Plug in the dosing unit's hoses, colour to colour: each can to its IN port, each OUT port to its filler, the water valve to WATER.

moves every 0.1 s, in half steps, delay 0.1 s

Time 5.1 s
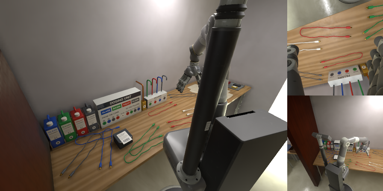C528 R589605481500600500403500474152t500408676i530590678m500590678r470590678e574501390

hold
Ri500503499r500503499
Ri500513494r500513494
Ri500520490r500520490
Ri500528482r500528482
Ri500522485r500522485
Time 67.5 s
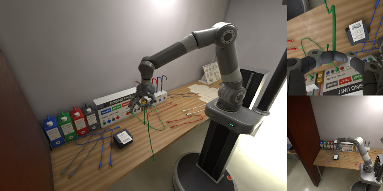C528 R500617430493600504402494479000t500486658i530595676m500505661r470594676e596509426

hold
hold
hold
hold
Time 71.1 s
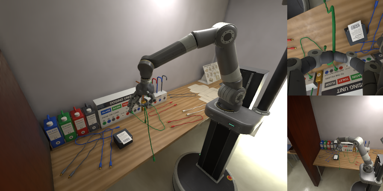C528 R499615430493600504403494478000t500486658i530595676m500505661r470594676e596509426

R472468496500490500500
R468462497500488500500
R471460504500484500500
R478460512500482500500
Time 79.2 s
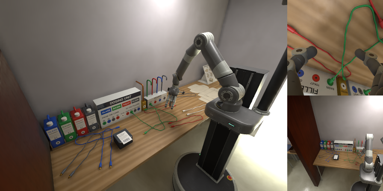C528 R570674535489599497460493409101t500440677i530607670m500564679r470606670e601522488

Rt500476497m500517498
hold
Rt500497499i500497501
R497500497t500503499i500494500m500496500r500495500
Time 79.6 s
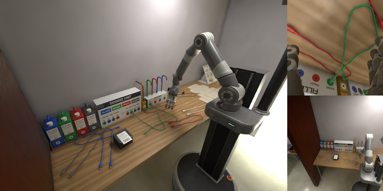C528 R570674535489599497460493409152t500408676i530592678m500590678r470591678e601522488

R484498482500514500500t500512500i500487500m500488500r500487500
R467498463500530500500i500488500r500488500
R448498442499546499500t500510500i500489500m500489500r500489500
R434498427497558497500t500508500i500489500m500489500r500489500
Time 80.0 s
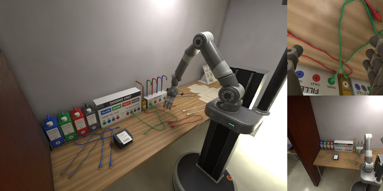C528 R566674531489599498450493414140t500417676i530580678m500580679r470580678e599522485

R432498421497562497500t500507500i500489500m500489500r500489500
R432498421499562499500t500506500i500489500m500489500r500489500
R433498426499562499500t500507500i500489500m500489500r500489500
R430498426497562500500t500507499i500489500m500489500r500489500e445510409
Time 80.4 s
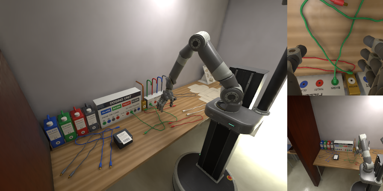C528 R549673512490600502413493451117t500426677i530566678m500566678r470566678e586521469

R424498428497562500500t500508499i500489500m500489500r500489500
R413498436497566500500t500509499i500489500m500489500r500488500
R401498449497568500500t500510500i500488500m500489500r500488500
R390498459496568501500t500510500i500488500m500489500r500488500
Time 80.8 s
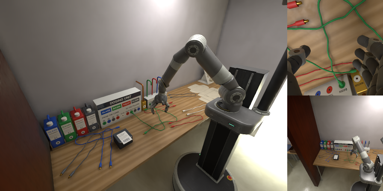C528 R531673497492600504400492500095t500435676i530553678m500553678r470553678e574525448

R384498467497570503500t500511500i500488500m500488500r500488500
R384498470498570504500t500511500i500488500m500488500r500488500
R384498470498568504500t500510500i500488500m500488500r500488500
R392498473497564503500t500511500i500488500m500487500r500488500
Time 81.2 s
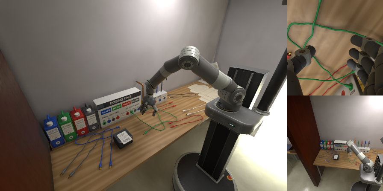C528 R505672490494600506415492552070t500446676i530539678m500539679r470539678e562538431

R406500477500556503500t500512500i500494500m500494500r500494500e464572460
R430500482500542503500t500512500i500495500m500494500r500495500e475556472
R455498486500526503500t500512500
R480498496500512503500t500512500
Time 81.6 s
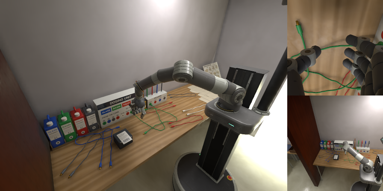C528 R487672485496600508441492580048t500458676i530530678m500530679r470530678e553554422

Rt500505499i500497499m500497499r500497499
Rt500502500i500500499m500500499r500500499
Rt500503499i500499499m500499499r500499499
Rt500501500i500501500m500501500r500501500 B502500500
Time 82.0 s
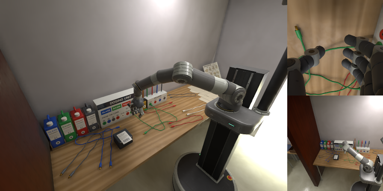C528 R485672485496600508443491582039t500466676i530528678m500528678r470528677e553555421

Rt500504499i500499500m500499500r500499500 B511500500
Rt500511497i500495499m500495499r500495499 B526500500
Rt500518495i500491498m500491498r500491498 B540500499
Rt500500501i500502501m500502501r500502501 B549500499
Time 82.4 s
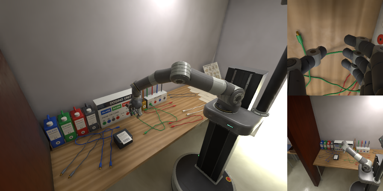C528 R479672480495600507443491582030t500472674i530525677m500525677r470525677e548555418

Rm500505501 B552500499
B549500499
B541500499
B528500500
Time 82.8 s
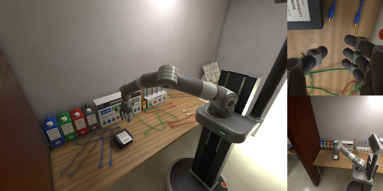C528 R461672467495600508443491582034t500471676i530528678m500528678r470528678e530555405

R503498503 B512500500
hold
hold
hold
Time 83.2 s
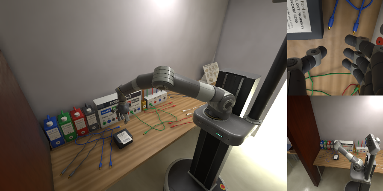C528 R457672465495600508443491582035t500470676i530528678m500529678r470528678e524555401

hold
hold
hold
R481508512501500501500
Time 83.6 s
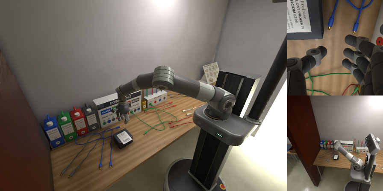C528 R457672465495600508443491582035t500470676i530528678m500529678r470528678e524555401

R459516526
R443526541501500501500
R437532546503500503500
R447540540503500503500
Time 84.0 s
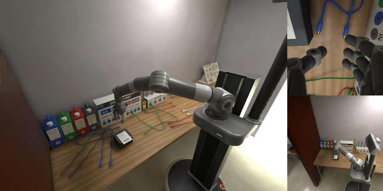C528 R447676472495599509443490582036t500470676i530528678m500529678r470528678e520563407

R463546528503500503500
R476546519
R487540512
R494522505500500503500
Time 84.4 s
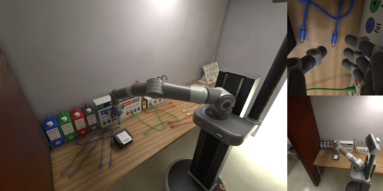C528 R440686477494599510443488582036t500470676i530528678m500529678r470528678e516576416

R499506501
hold
hold
R499518501499502499500t500503500i500497500m500496500r500497500
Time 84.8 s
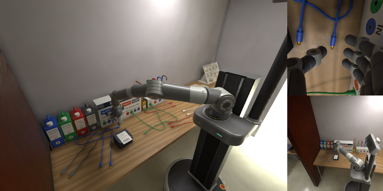C528 R439688478493599510444488582036t500470676i530528678m500529678r470528678e516578417

R498538504496502498500t500506498i500496499m500497499r500496499
R498546504496502498500t500503500i500497500m500497500r500497500
R498542504496502498500t500508498i500496499m500497499r500496499
R501536501t500515495i500492498m500492498r500492498
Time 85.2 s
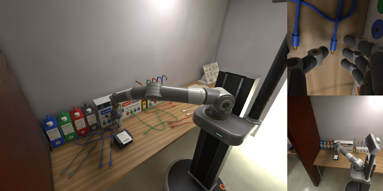C528 R439696478495600507445491583029t500474675i530525678m500526678r470525678e515584420

R500530500t500499500i500500501m500500501r500500501
R500516500t500495502i500502501r500502501
Rt500491503
hold
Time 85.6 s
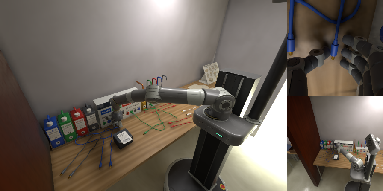C528 R439701478495600507445492583024t500477674i530524678m500524678r470524678e515589423

Rt500496501
Rt500502501i500495500m500495500r500495500
Rt500507501i500493500m500492500r500493500
Rt500502499i500498499m500498499r500498499
Rt500508498i500496499m500496499r500496499
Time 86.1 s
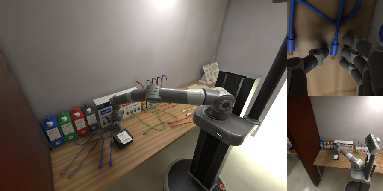C528 R439701478495600507445492583025t500475676i530523678m500523678r470523678e515589423

Rt500512496i500493498m500494498r500494498
Rm500493498
Rr500495499
Rt500503499m500495499
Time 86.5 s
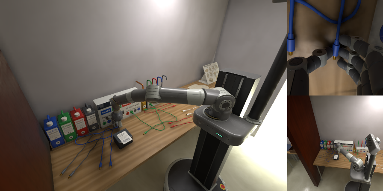C528 R439701478495600507445492583010t500484674i530516677m500517677r470517677e515589423

Rt500500501i500500501m500497500r500500501
Rt500499501i500501501m500498500r500501501
Rm500497500
Rt500501500i500499500
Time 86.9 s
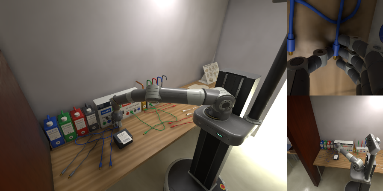C528 R439701478495600507445492583009t500485674i530514677m500517678r470514677e515589423

R503500500r500499500
R519500510m500497499
R539500519e500478492
R551498527
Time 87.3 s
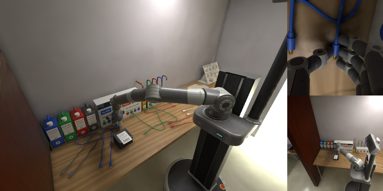C528 R441701479495600507445492583009t500484675i530514677m500517678r470514677e515587422

R557498527
R559498517500498500500t500502499
R562498506500496500500
R561498490500494497500
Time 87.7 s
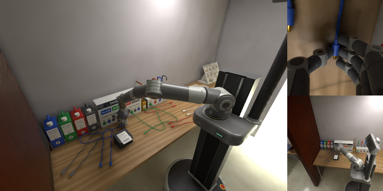C528 R453701484495600507444491583009t500484675i530514677m500516678r470514677e516579421

R559500479500494497500
R551500479500494500500t500502500m500497499
R542500484500494500500
R525498491
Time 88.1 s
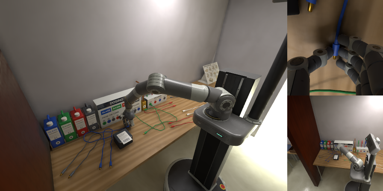C528 R466701481494600506441491580008t500485674i530514677m500516678r470514677e518569418

R507500496i500499500
Rm500497499r500499500
Rm500497499
hold
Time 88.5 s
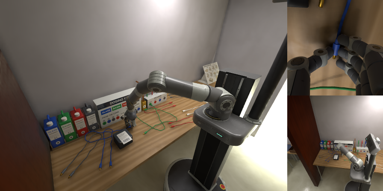C528 R469700480494600506439491579007t500485675i530513677m500516678r470514677e519566417

Rt500498500i500503500m500501500r500503500
Rt500491501i500509501m500507500r500510501
Rt500486501i500514501m500511500r500514501
Rt500487501m500511500
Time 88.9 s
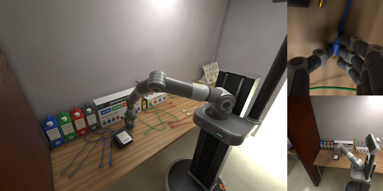C528 R469701480495600506439492579014t500481675i530518678m500519678r470518678e519567417

Rm500507500
Rr500503500
hold
hold
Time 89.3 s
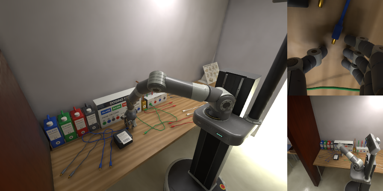C528 R469701480495600506439492579033t500471676i530527678m500527678r470527678e519567417

hold
R500496500
R500480500
R500464497
R500450494501502499500e508476476
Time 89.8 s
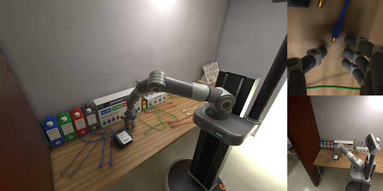C528 R469699480495600506439492579034t500470676i530527678m500528678r470527678e519565417

R501442489502506496500
R498438480502510493500
R497438476503512492500
R497448479503512492500
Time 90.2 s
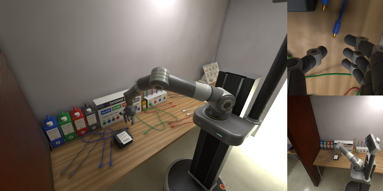C528 R469686477497600508443492581034t500470676i530527678m500528678r470527678e521559410

R498464483503508494500
R499482490502504496500
hold
hold
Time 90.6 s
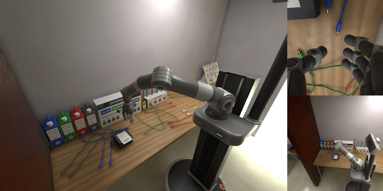C528 R468678474502599510448492585034t500470676i530527678m500528678r470527678e523557404

hold
Ri500501500r500501500
Rt500491503i500514503m500509503r500513503
Rt500470507i500545504m500529506r500545504
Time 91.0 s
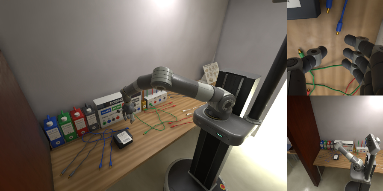C528 R468678474502599510448493585034t500470676i530528678m500528678r470528678e523557404

Rt500450504i500577491m500547504r500578491
Rt500446498i500574482m500551498r500580477
Rt500461494m500538494r500554476
Rt500478494
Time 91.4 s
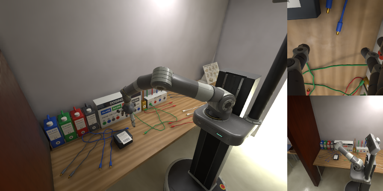C528 R468678474502599510448493585132t500422681i530604672m500577682r470607670e523557404

Rt500489496i500515489m500508497r500511492
Rt500495498r500505496
Rt500502499m500497500
R497506503t500512499m500488500
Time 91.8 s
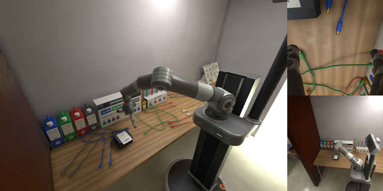C528 R468678474502599510448493585152t500408677i530623658m500590678r470624657e523557404

R496514504m500488500
R496518504t500509499m500490500
R496518504t500508499m500490499
R497516506501502501500t500507500m500489500
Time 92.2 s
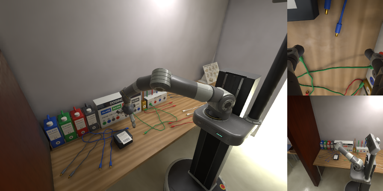C528 R467681474502599510448493585133t500420676i530623658m500577679r470624657e522559405

R494516505t500507500m500489500
R494516505t500507500m500488500
R494516505501500499500t500507500m500489500
R496516504t500507500m500489500
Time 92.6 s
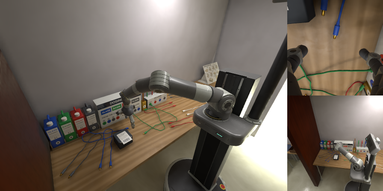C528 R466685476502599511449492585111t500428676i530623658m500563678r470625657e521562406

R496516504t500508500m500488500
R496516504t500509499m500488499
R496516504501502501500t500509499m500488494
R496516504t500509500m500488488
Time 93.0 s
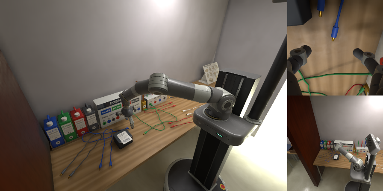C528 R465688477503599511449492585089t500437676i530623658m500549678r470625657e519566408

R494516505t500509500m500487483
R494516505501500499500t500510500m500489487
R496514504t500510499m500496493
R499508501t500512492m500497498
